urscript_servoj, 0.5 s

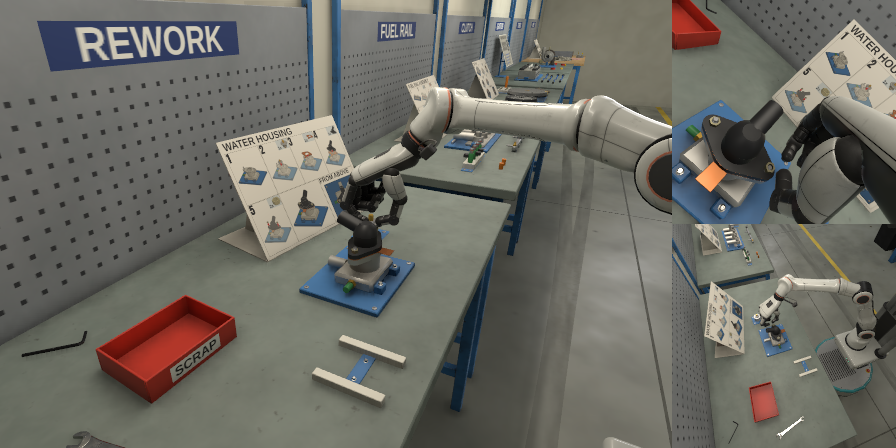R joints 27 21 74 7 69 -65, 696 -211 982, -1 1 -100, 98 19 -1, 2, tips 22 50 154, 25 85 156, 9 61 105, -14 57 94, -30 56 85. Torso joints 327. Base. Camera 349 588 1396, 44 -79 -43, -88 -48 0
servoj([0.4718, 0.3592, 1.2838, 0.1244, 1.2023, -1.1323])
rq_move(251)
set_thumb([0.022, 0.050, 0.154])
set_index([0.025, 0.085, 0.156])
set_middle([0.009, 0.061, 0.105])
set_ring([-0.014, 0.057, 0.094])
set_little([-0.030, 0.056, 0.085])
set_torso([0.327])
set_base([0.000, 0.000, 0.0000])

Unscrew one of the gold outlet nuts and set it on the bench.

servoj([0.4486, 0.2804, 1.3941, 0.0719, 1.0709, -0.9000])
rq_move(250)
set_thumb([0.024, 0.049, 0.155])
set_index([0.025, 0.084, 0.157])
set_middle([0.009, 0.062, 0.105])
